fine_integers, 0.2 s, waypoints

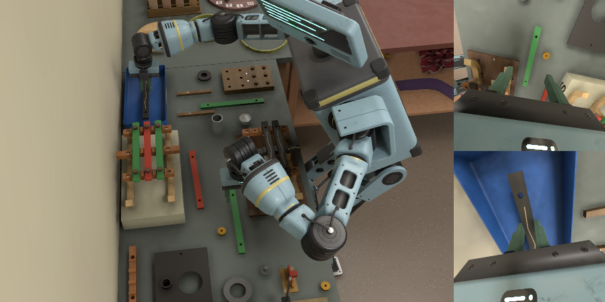R 694 -348 33, 6 0 -100, -100 2 -6, 21. L 403 303 168, -1 0 -100, 100 0 -1, 66. Base. Camera 523 1180 1459, -6 -63 -77, -99 11 -2
69367,-34777,3332,-21655,22132,-638,2088,40309,30310,16838,-22170,-22169,123,6622,0,0,0

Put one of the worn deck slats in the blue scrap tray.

69363,-34780,1432,-21675,22153,-699,29,40285,30240,16801,-22208,-22219,180,6622,-67,13,1
